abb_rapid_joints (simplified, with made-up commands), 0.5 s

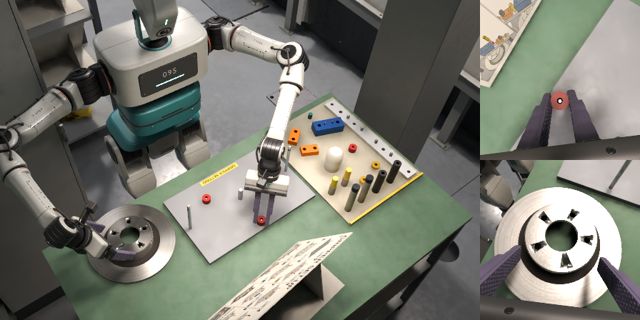R joints 109 67 -121 79 -50 84 -101, 443 -369 77, -13 48 -87, 97 26 0, 124. L joints 104 19 -121 78 -73 49 8, 595 54 33, 24 -24 -94, -71 -71 0, 26. Torso joints 374. Base. Camera 1218 -507 1414, -49 37 -79, 56 83 3
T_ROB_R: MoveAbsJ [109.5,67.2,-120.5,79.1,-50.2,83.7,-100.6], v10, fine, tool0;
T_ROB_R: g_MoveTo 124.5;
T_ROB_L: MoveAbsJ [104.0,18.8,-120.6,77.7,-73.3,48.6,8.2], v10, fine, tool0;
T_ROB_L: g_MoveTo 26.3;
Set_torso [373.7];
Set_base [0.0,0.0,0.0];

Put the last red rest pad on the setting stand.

T_ROB_L: MoveAbsJ [104.1,18.9,-120.5,77.8,-73.1,48.9,8.2], v10, fine, tool0;
T_ROB_L: g_MoveTo 41.3;
Set_base [0.1,0.0,0.0];
